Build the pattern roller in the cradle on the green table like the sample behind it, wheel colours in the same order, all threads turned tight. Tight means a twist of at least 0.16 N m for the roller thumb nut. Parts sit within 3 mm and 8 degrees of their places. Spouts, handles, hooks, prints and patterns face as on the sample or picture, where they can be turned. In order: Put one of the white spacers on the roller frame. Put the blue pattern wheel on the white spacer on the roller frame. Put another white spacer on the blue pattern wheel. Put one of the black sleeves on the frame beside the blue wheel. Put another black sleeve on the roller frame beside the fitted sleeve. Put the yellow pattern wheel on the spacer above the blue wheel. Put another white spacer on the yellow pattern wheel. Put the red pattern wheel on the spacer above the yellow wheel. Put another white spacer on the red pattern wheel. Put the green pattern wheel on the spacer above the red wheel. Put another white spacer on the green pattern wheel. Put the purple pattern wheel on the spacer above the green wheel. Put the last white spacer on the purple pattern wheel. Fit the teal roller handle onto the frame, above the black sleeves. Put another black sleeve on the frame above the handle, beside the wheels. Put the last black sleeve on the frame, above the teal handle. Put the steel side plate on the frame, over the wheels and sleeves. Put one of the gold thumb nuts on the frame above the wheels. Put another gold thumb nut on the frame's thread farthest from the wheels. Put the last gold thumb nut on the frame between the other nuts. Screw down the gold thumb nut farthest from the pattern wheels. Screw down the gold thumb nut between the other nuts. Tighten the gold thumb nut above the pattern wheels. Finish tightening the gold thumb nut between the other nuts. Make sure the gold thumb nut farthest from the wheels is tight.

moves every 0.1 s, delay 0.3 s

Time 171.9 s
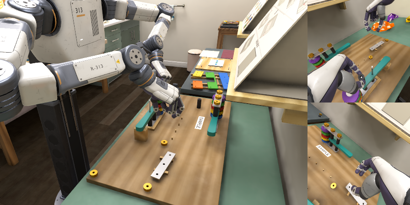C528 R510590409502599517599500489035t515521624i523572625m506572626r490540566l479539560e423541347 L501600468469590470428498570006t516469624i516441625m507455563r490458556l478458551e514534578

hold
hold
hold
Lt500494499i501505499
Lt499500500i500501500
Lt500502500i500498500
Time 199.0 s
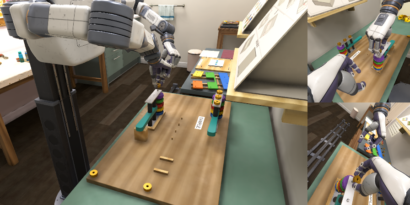C528 R504595479500600500548500587017t515530625i524562625m506563626r490543556l478542551e476518382 L514591516466590474438500578015t515474625i515432625m506457574r490459566l479461560e472522612

R499507499
R499507499t502510497i499496499m500493497r500500499
R500506499
R500505500
R500505500
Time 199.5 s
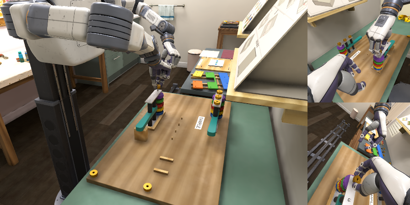C528 R504596479500600500548500588017t515530625i524562625m506563626r490543556l478542551e476519382 L514591516466590474438500578015t515474625i515432625m506457574r490459566l479461560e472522612

R500504500
hold
Rt499510498
hold
hold
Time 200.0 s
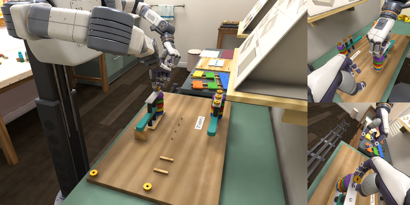C528 R504598479500600500548499588017t516530624i524562625m506563625r490543556l478542551e476521382 L514591516467590474438500578015t515474625i515432625m506457574r490459566l479461560e472522612

R499501500499520501500e495531496
R499502500499541501500
R500501500500554500500
R500501500500558499500
R500501501500560499500e512536540
R500501501500560500500
R500501500499559500500e511529553
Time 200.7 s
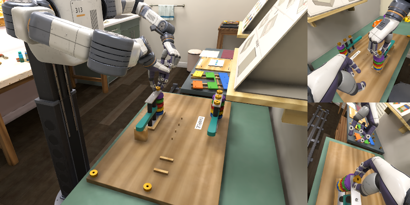C528 R504599479499600500581501558017t515531625i524562625m506563625r490543556l478542551e475535383 L514591516467590474438500578015t515474625i515432625m506457574r490459566l479461560e472522612

R500501500499559500500e508527554
R500501501499557500500e515499551
R499501501499554500500e522466546
R500500500499542500500t502510497e519459535
R500500500499523500500
